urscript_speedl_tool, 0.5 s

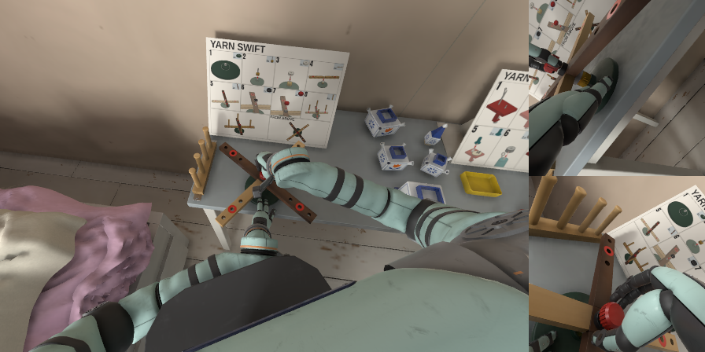R 21 577 331, 0 100 0, -39 0 92, 38, tips 13 14 105, 18 65 106, 3 65 105. L 6 670 206, -14 99 5, -12 4 -99, 25, tips 47 -87 63, 23 -121 81, 4 -129 86. Base. Camera 670, 3 87 49, 100 -4 0

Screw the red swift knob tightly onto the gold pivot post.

speedl(in_tool([-0.002, -0.003, 0.001, 0.02, 0.00, -1.71]), a=5) # right
rq_move(135) # right
set_thumb([0.000, 0.000, 0.000]) # right
set_index([0.000, 0.000, 0.000]) # right
set_middle([0.000, 0.000, 0.000]) # right
speedl(in_tool([0.000, 0.000, 0.000, 0.00, 0.00, 0.00]), a=5) # left
rq_move(224) # left
set_thumb([0.000, 0.000, 0.000]) # left
set_index([0.000, 0.000, 0.000]) # left
set_middle([0.000, 0.000, 0.000]) # left
set_base([0.000, 0.000, 0.000])
